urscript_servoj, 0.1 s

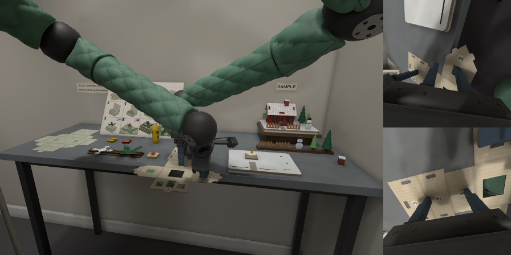R joints 58 48 -96 100 61 -66 150, 657 -248 13, 0 0 -100, -100 -1 0, 80. L joints 64 -11 -119 83 30 -80 28, 565 -338 23, 58 0 -81, -81 -1 -58, 41. Torso joints 931. Base. Camera -32 -415 334, 94 19 -28, 20 -98 0
servoj([1.0073, 0.8302, -1.6767, 1.7529, 1.0560, -1.1522, 2.6183]) # right
rq_move(69) # right
servoj([1.1121, -0.1924, -2.0709, 1.4567, 0.5170, -1.3982, 0.4863]) # left
rq_move(161) # left
set_torso([0.931])
set_base([0.000, 0.000, 0.0000])

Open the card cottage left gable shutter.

servoj([1.0013, 0.8254, -1.6791, 1.7416, 1.0512, -1.1431, 2.6166]) # right
servoj([1.1260, -0.1849, -2.0558, 1.5122, 0.5236, -1.4425, 0.4956]) # left
set_base([0.000, 0.000, 0.0001])
